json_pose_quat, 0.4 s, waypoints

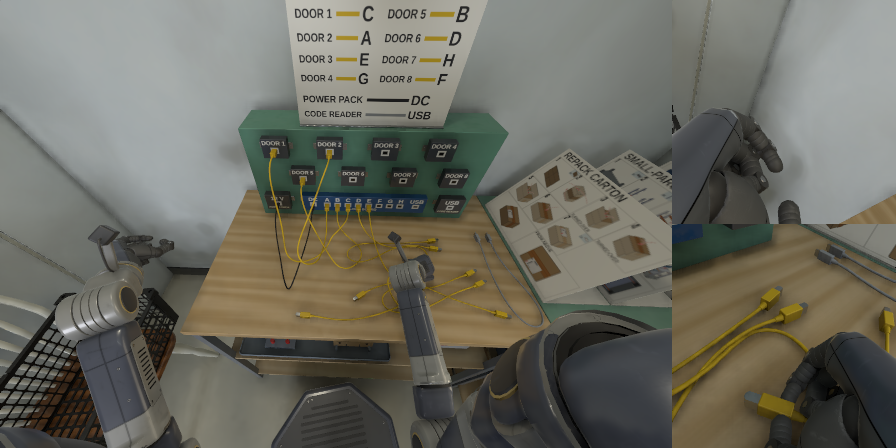R 459 -312 1, 42 7 -90, 19 -98 2, 2, tips 18 33 106, 18 57 108, 6 43 73, -10 40 65, -21 39 58. L 510 350 221, 79 -31 -52, -38 -93 -3, 15, tips 17 -26 107, 17 -68 108, 7 -44 74, -10 -40 66, -21 -39 59. Base. Head -9 48. Camera 110 -13 648, 66 -11 -74, -16 -99 0
{"right": {"position": [0.459, -0.312, 0.001], "rotation": [0.012, -0.971, -0.096, -0.218], "gripper": 0.002, "thumb": [0.018, 0.033, 0.106], "index": [0.018, 0.057, 0.108], "middle": [0.006, 0.043, 0.073], "ring": [-0.010, 0.040, 0.065], "little": [-0.021, 0.039, 0.058]}, "left": {"position": [0.510, 0.350, 0.221], "rotation": [0.081, 0.855, -0.175, 0.481], "gripper": 0.015, "thumb": [0.017, -0.026, 0.107], "index": [0.017, -0.068, 0.108], "middle": [0.007, -0.044, 0.074], "ring": [-0.010, -0.040, 0.066], "little": [-0.021, -0.039, 0.059]}, "base": [0.000, 0.000, 0.000], "head": [-0.164, 0.834]}

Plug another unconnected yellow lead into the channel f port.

{"right": {"position": [0.460, -0.313, 0.004], "rotation": [0.020, -0.972, -0.095, -0.216], "gripper": 0.000, "thumb": [0.020, 0.056, 0.093], "index": [0.023, 0.036, 0.094], "middle": [0.006, 0.043, 0.069], "ring": [-0.010, 0.040, 0.061], "little": [-0.021, 0.039, 0.055]}, "left": {"rotation": [0.078, 0.856, -0.176, 0.480], "gripper": 0.016, "thumb": [0.017, -0.026, 0.106], "ring": [-0.010, -0.040, 0.065]}, "base": [0.000, 0.000, 0.001], "head": [-0.167, 0.834]}
